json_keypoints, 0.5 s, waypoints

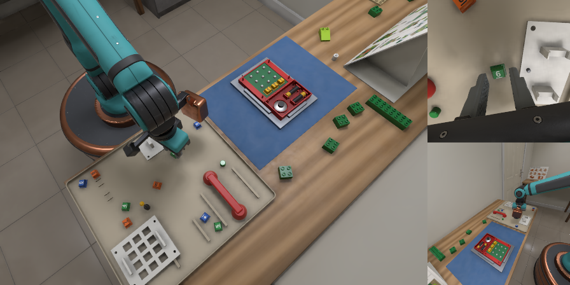R 584 -137 36, 0 0 -100, -100 -1 0, 30. Camera 846 -274 646, -27 33 -91, 81 59 -3
{"arm": {"points": [583.6, -136.9, 155.7, 608.6, -136.6, 35.7, 558.8, -137.1, 35.7]}}

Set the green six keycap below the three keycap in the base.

{"arm": {"points": [583.6, -136.4, 143.5, 608.5, -136.1, 23.5, 558.6, -136.4, 23.5]}}
